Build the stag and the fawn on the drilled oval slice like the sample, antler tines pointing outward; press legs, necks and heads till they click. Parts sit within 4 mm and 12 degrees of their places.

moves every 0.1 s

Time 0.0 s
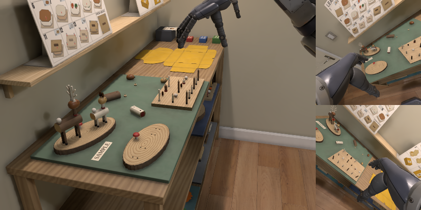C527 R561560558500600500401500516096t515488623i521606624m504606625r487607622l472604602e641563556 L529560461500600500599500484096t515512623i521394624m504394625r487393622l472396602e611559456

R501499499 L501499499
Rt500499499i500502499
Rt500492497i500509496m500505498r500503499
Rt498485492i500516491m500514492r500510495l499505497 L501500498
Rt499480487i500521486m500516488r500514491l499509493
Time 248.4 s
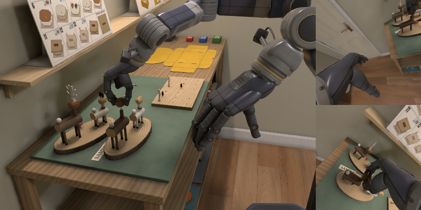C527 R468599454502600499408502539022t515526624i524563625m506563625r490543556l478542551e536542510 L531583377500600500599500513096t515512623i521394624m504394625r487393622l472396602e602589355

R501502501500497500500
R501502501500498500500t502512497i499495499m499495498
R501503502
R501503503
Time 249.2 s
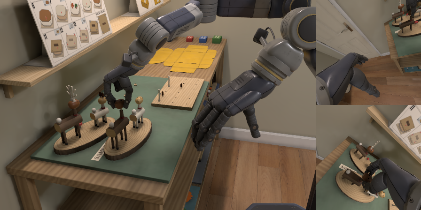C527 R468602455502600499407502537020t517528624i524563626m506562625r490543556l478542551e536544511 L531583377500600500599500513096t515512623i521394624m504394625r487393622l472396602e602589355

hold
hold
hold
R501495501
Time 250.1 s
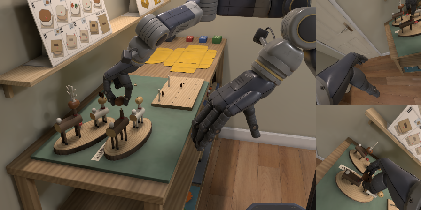C527 R468600455502600499407502537020t516527624i525563625m506562625r490543556l478542551e536543512 L531583377500600500599500513096t515512623i521394624m504394625r487393622l472396602e602589355

R502493500
R504487499500499500500e501490499
R512485492501498501500
R520487485501498501500
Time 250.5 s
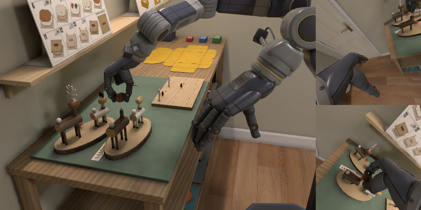C527 R470596453502600500407502536020t516527624i525563625m506562625r490543556l478542551e536539511 L531583377500600500599500513096t515512623i521394624m504394625r487393622l472396602e602589355

R529493477501497501500
R532498474502496501500
R529502478502497501500t499510497m500496499
R523505483501497501500
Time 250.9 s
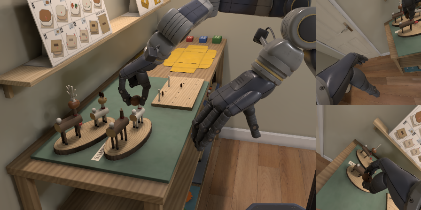C527 R482594442500600502405499531020t516527624i525563625m506562625r490543556l478542551e537538506 L531583377500600500599500513096t515512623i521394624m504394625r487393622l472396602e602589355

R519511486501497500500
R517517488501497500500e502506489
R515522489501497501500e502508490
R513527490501497501500e502513490
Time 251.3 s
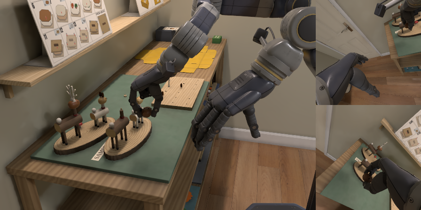C527 R488600437500600504404498527020t514528624i525562625m506563625r490543556l478542551e538541502 L531583377500600500599500513096t515512623i521394624m504394625r487393622l472396602e602589355

R511533493501497501500e502517492
R509538495501496501500t502510497i498494498e502520491
R507542496501497501500e504522493
R505543498500498501500e504523491 Le501499500
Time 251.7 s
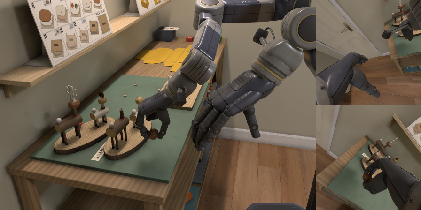C527 R493619433498600506403496522020t515528623i524562625m506563625r490543556l478542551e539550499 L531583377500600500599500513096t515512623i521394624m504394625r487393622l472396602e602589356

R504539499e504521491
R502532500
R501521500
R501513501
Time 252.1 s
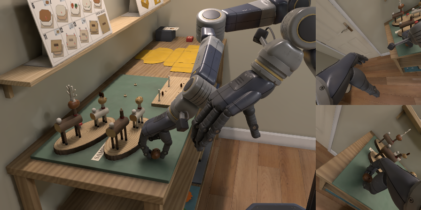C527 R493633432497600506402496521020t515528623i524563625m506562625r490543556l478542551e540557496 L531583377500600500599500513096t515512623i521394624m504394625r487393622l472396602e601589355

R501505502
hold
hold
R500500501
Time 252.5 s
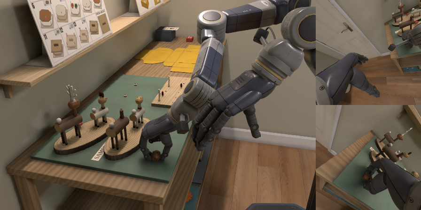C527 R493634432497600506402496521020t515528623i524563625m506562625r490543556l478542551e540558496 L531583377500600500599500513096t515512623i521394624m504394625r487393622l472396602e602589355

hold
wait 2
Rt501508499i499495499m500496499
Rt500503500i500498500m500498500
R501501502t500499500i500501500m500501500
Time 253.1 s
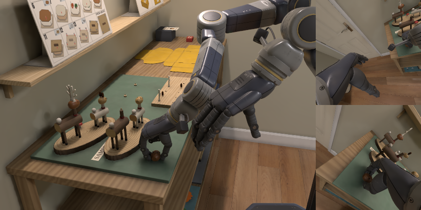C527 R493634432497600506402496521021t515527624i524563626m506563626r490543556l478542551e540558496 L531583377500600500599500513096t515512623i521394624m504394625r487393622l472396602e601589355

Rt500498500i500502500m500502500
R502502502t500497500i500503500m500503500
Rt500495500i500504500m500504500
Rt500489501i500511500m500510500r500498504l500499503
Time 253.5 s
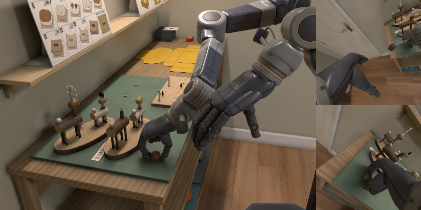C527 R493634432497600506402496521026t515526623i524566625m506567626r490543556l478542551e540558496 L531583377500600500599500513096t515512623i521394624m504394625r487393622l472396602e602589355

Rt500487501i500512499
Rt500486501i500511499r500498507l501498506
Rt500487501i500502500r500500504l501499503
Rt500488501r500500504l500500502
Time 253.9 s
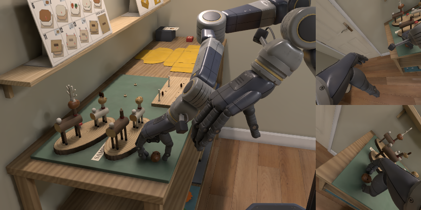C527 R493634432497600506402496521043t515518623i524578625m506575626r490541562l479540556e540558496 L531583377500600500599500513096t515512623i521394624m504394625r487393622l472396602e602589355

Rt500490501i500497500r500500502l500500502
Rt500491501i500498500m501500500r500500502
R503499501r500500502
R503495501l500500502
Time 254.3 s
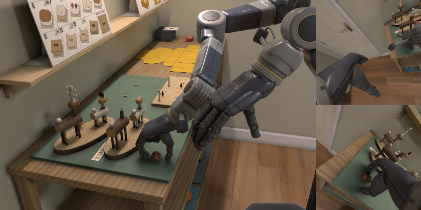C527 R494634432498600506402497521050t515509625i524575625m507575626r490541565l478539558e540558496 L531583377500600500599500513096t515512623i521394624m504394625r487393622l472396602e602589355

R501490501t500497500r500499501
R501485501t500507500r500499501
R501484501t500510500l501500501
R501487501
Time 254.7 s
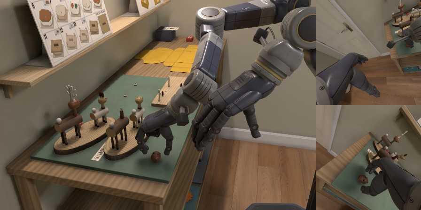C527 R493628432497600506402496521045t515515625i524575625m507575626r490540566l479539560e540556498 L531583377500600500599500513096t515512623i521394624m504394625r487393622l472396602e602589355

R501492501t500505500
R501497501
hold
hold
R501505501498504501500
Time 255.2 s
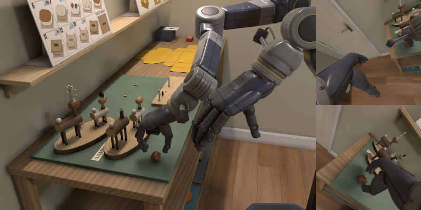C527 R493627432497600506402496521042t515518625i524575625m507575626r490540566l479539560e539555498 L531583377500600500599500513096t515512623i521394624m504394625r487393622l472396602e602589355

R501510501496507501500
R502512500496505500500
R501511500
R501509501e502503497
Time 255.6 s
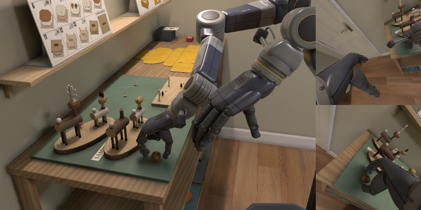C527 R493632432497600501404497528042t515518625i524575625m507575626r490540566l479539560e540558497 L531583377500600500599500513096t515512623i521394624m504394625r487393622l472396602e602589355

R501506501e501501495
R501503501
hold
hold
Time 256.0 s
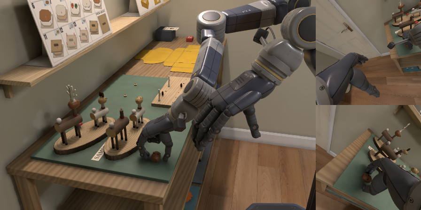C527 R493634432497600501404497528042t515518625i524575625m507575626r490540566l479539560e540558496 L531583377500600500599500513096t515512623i521394624m504394625r487393622l472396602e601589355

hold
R501500501
Rt500505499i500496500m500495499
Rt500505500i500495500m500494500
Rt500505500i500495500
Rt500504500i500495500m500495500
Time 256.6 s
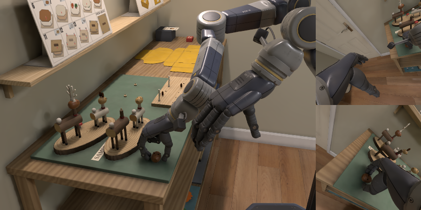C527 R494634432497600501404497528033t515521625i524570625m507570626r490540566l479539560e540558496 L531583377500600500599500513096t515512623i521394624m504394625r487393622l472396602e601589355

Rt500505500i500495500m500494500
Rt500505500i500495500m500494500
Rt500505500i500495500m500495500
Rt500506500i500495500m500494500
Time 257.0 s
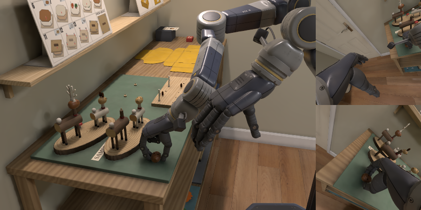C527 R494634432497600501404497528025t515525625i524565625m507564626r490540566l479539560e540558496 L531583377500600500599500513096t515512623i521394624m504394625r487393622l472396602e601589355

Rt500501500i500495500m500499500
Rt500506499i499499500m500498499
Rt501511497i499498499m499496498r500500498l500500498
Rt501515496i499496498m499494497r500500497
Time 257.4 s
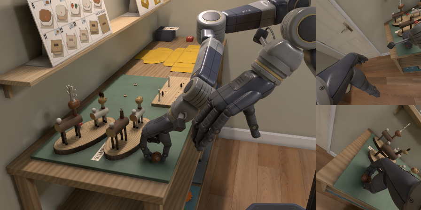C527 R493634432497600501404497528023t515525625i524563626m507562626r490540566l479539560e540558496 L531583377500600500599500513096t515512623i521394624m504394625r487393622l472396602e601589355

R501499501l501500497
R501493501i499493498m500493497r500500497
R501485501r500500497l501500498
R500473501r500500497l500500498
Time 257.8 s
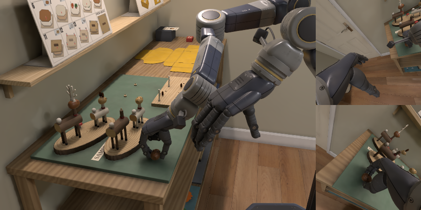C527 R493631432497600501404497528020t515527624i524564625m506562625r490540562l479539556e540557497 L531583377500600500599500513096t515512623i521394624m504394625r487393622l472396602e601589355

R500463502
R499457504500501500500r500500497l500500498e496476505
R497455505500502499500e497475504
R495457506500503499500r500501497l500501498e498480504
